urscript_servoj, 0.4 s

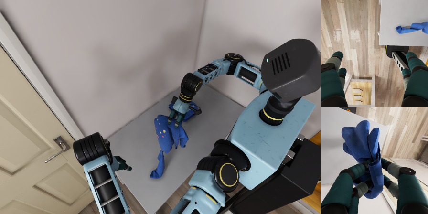R joints 83 19 -80 111 86 -74 -14, 363 97 449, 1 43 -90, -25 87 42, 3, tips 18 -6 132, 19 14 132, -19 18 131, -19 -1 130. L joints -58 79 83 114 -85 115 -75, 329 466 519, 0 0 -100, 0 -100 0, 112, tips 19 66 131, 19 -66 131, -19 -66 131, -19 66 131. Torso joints 938. Base. Camera 52 480 1146, 47 -44 -76, -70 -72 -2
servoj([1.4455, 0.3395, -1.3899, 1.9456, 1.4931, -1.2939, -0.2361]) # right
rq_move(248) # right
set_thumb([0.018, -0.006, 0.132]) # right
set_index([0.019, 0.014, 0.132]) # right
set_middle([-0.019, 0.018, 0.131]) # right
set_ring([-0.019, -0.001, 0.130]) # right
servoj([-1.0141, 1.3872, 1.4502, 1.9979, -1.4787, 2.0000, -1.3006]) # left
rq_move(0) # left
set_thumb([0.019, 0.066, 0.131]) # left
set_index([0.019, -0.066, 0.131]) # left
set_middle([-0.019, -0.066, 0.131]) # left
set_ring([-0.019, 0.066, 0.131]) # left
set_torso([0.938])
set_base([0.000, 0.000, 0.0000])

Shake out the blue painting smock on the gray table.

servoj([1.2773, 0.6014, -1.5022, 2.1020, 1.3474, -1.1656, -0.3464]) # right
rq_move(255) # right
set_thumb([0.018, 0.018, 0.117]) # right
set_index([0.019, -0.023, 0.110]) # right
set_middle([-0.019, -0.013, 0.114]) # right
set_ring([-0.019, 0.025, 0.110]) # right
servoj([-1.0148, 1.3866, 1.4497, 1.9978, -1.4805, 1.9994, -1.3020]) # left
set_base([0.000, 0.000, -0.0001])
